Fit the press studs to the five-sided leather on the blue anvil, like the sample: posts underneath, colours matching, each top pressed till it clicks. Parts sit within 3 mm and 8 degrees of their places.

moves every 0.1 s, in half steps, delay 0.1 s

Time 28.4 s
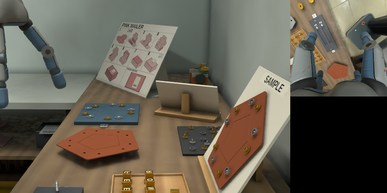C516 R440534393500600500466500594161t500407658i593500658m500593658r407500658e370466411

hold
R500494500
R500482500e500482500
R500464500e500464500
R500452500e500454500
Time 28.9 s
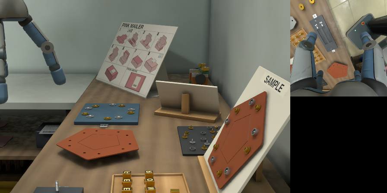C516 R440530393500600500466500594161t500407658i593500658m500593658r407500658e370462411

R500448500e500456500
R500450500e500458500
R500456500e500458500
R500462500e500458500
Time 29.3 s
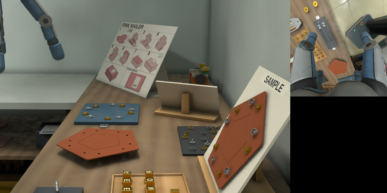C516 R440519393500600500466500594161t500407658i593500658m500593658r407500658e370453412

R500472500e500458500
R500486500e500472500
hold
hold
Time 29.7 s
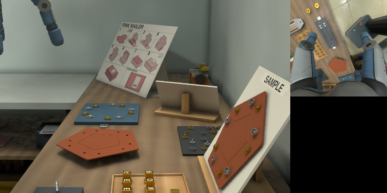C516 R440516392500600500466500594161t500407658i593500658m500593658r407500658e371447411

hold
hold
B501500500
B508500503
B522500508
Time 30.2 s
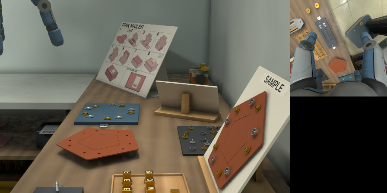C516 R440516393500600500466500594161t500407658i593500658m500593658r407500658e372447412

B537501514
B548501519
B554501520
B555501519
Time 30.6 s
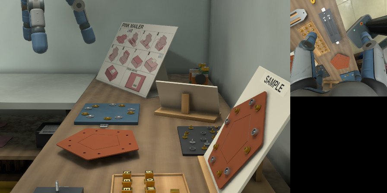C516 R459516404500600500461500592161t500407658i593500658m500593658r407500658e392447421

B551501518
B542501515
B529500510
B513500504
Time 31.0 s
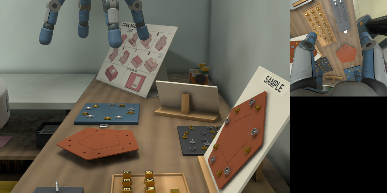C516 R481516418499600500456500590161t500407658i593500658m500593658r407500658e410447430

hold
hold
hold
hold
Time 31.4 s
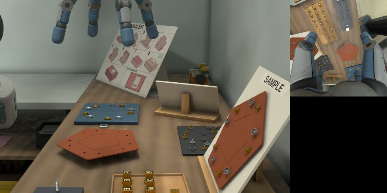C516 R482516419500600500456500590161t500407658i593500658m500593658r407500658e411447431

hold
hold
Rt500513505i494500503m500494503r506500503
Rt500547511i481500508m500481508r519500508
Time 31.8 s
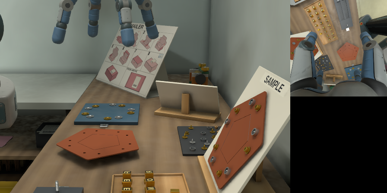C516 R482516419500600500456500590161t500407658i593500658m500593658r407500658e411447431

Rt500580506i457500511m500457511r543500511
Rt500600484i443500508m500443508r557500508
Rt500584470i448500503m500449503r552500503
Rt500548475
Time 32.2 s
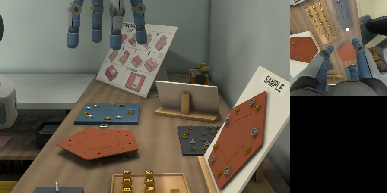C516 R482516419500600500456500590058t500482666i558500668m500558668r442500668e411447431

Rt500512492i492500500m500493500r508500500
Ri497500499m500493498r503500499
Rt500495503i495500491m500485490r505500491
Rt500486507i490500473m500484473r510500473
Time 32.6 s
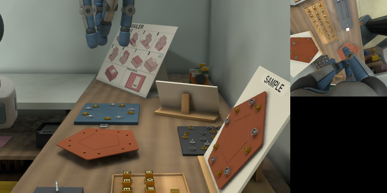C516 R482516419500600500456500590000t500522647i529500668m500534669r471500668e411447431

Rt500483509i490500461m500488459r510500461
Rt500484508i497500467m500493465r502500465
Rt500489505i502500477
Rt500497500m500500488r497500490
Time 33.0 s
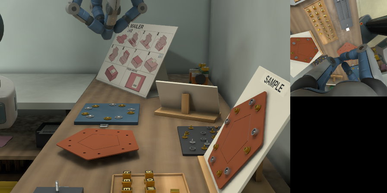C516 R482516419500600500456500590000t500507655i518500636m500522638r482500636e411447431

Rt500494502i502500494m500500494
Rt500495502r499500497
R507506505
R517512513t500499501r500500499
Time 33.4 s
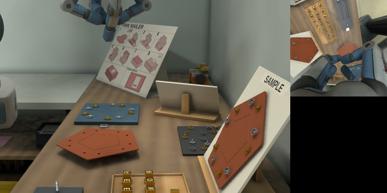C516 R482516419500600500456500590003t500500657i520500624m500521625r479500625e411447431

R532524523499500498500
R544534533500502496500t500501500
R557544544501502493500
R570552550501502490500
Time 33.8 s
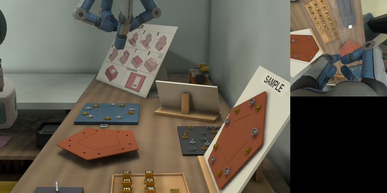C516 R489522424501600500457501590003t500500658i520500624m500521625r479500625e418448432

R575556556502502487500
R575556556501504486500
R574556557499504487500
R574556557500502488500
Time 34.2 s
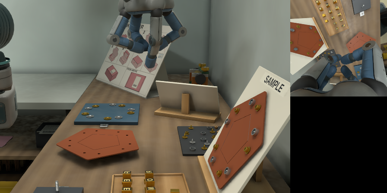C516 R505534436509600500459503591002t500500658i520500624m500521625r479500625e431449436

R575556556500502488500
R575556556501502486500
R575556556501504486500
R575556556501504486500
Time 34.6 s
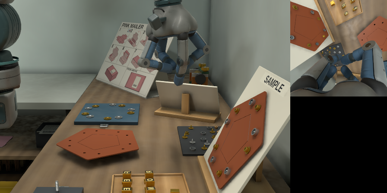C516 R521546448517599500461506592002t500500658i520500624m500521625r479500625e446453442

R577558555499504487500
R575558556499502487500
R574558554499502487500
R573558553499504487500e560546537
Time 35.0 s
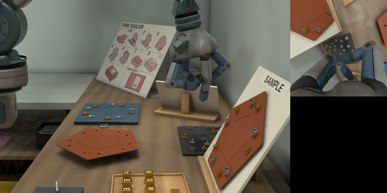C516 R535557458524597500464509593002t500500658i520500624m500521625r479500625e457458448

R563556547501504486500
R549548539502502487500
R532536523500502488500
R518526511500502491500
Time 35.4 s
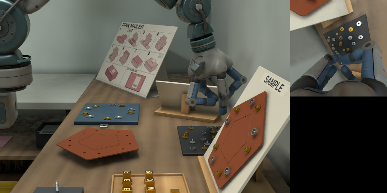C516 R549569469532595500467512594002t500500658i520500624m500521625r479500625e470468456

R506514503
R501504502501500497500
hold
hold
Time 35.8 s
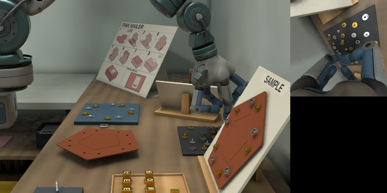C516 R551572470536593499468513594002t500500658i520500624m500521625r479500625e470469457

R504504500
R508510502
R508512502
R505514502
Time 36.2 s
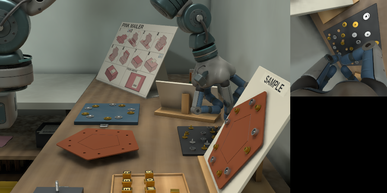C516 R552573470536593499468513594002t500500658i520500624m500521625r479500625e471470457

R503530501
R501548502
R501546502
R500534500
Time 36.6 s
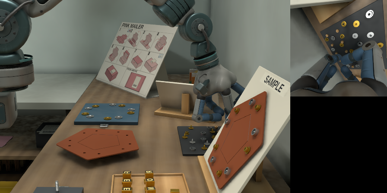C516 R553579470536593499468513594002t500500658i520500624m500521625r479500625e474473458

R497522499
R498514501
R494508501
R489504504
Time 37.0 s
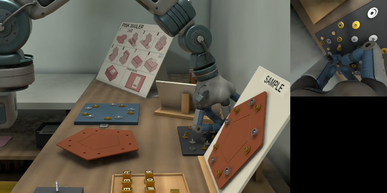C516 R553585470536593499468513594002t500500658i520500624m500521625r479500625e476476459

R480504505
R472504507
R465506508
R461506508t500501499
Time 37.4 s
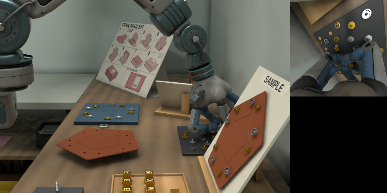C516 R549585471537593499468513594003t500499658i520500624m500521625r479500625e474474459

R457506508
R455506509
R455506509t500502499
R455506509t500503498
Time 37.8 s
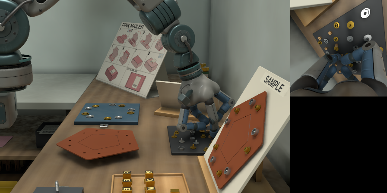C516 R541585473537593499468513594004t500498658i520500624m500521625r479500625e470470460

R455506509
R455506509
R459504509t500503499
R464504506
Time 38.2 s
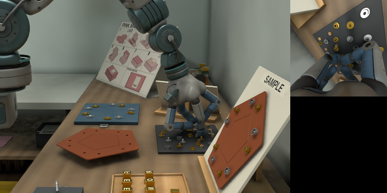C516 R533585475537593499468513594003t500500657i520500624m500521625r479500625e466467461

R471504505
R475504505
hold
hold
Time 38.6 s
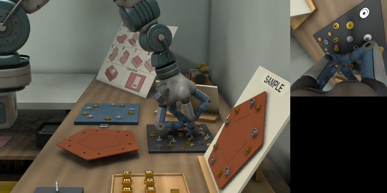C516 R529585476537593499468513594002t500500658i520500624m500521625r479500625e464466462

hold
R500500500
R504496500
R504486500
